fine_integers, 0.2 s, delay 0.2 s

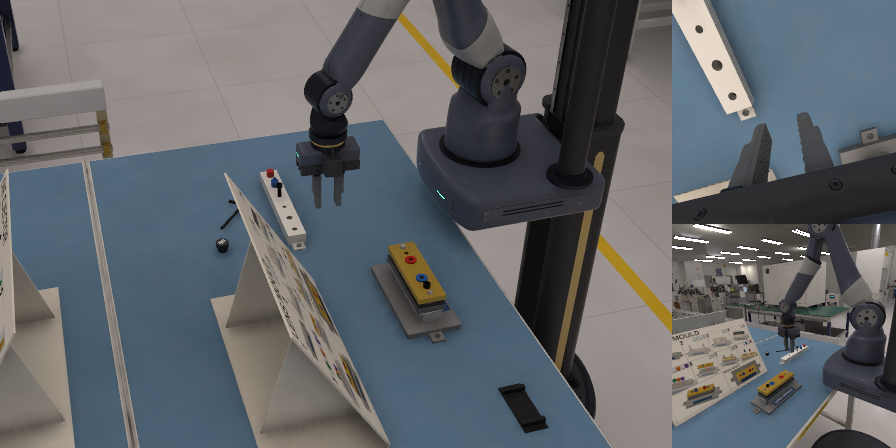R 399 61 900, 0 1 -100, -100 4 0, 28. Base. Camera 830 1493 1910, -24 -78 -58, -96 29 1
39873,6105,89984,-21678,22665,60,2764,0,0,0

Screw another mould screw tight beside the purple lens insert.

43337,-2560,89728,-24830,19226,-64,2764,-5,1,2
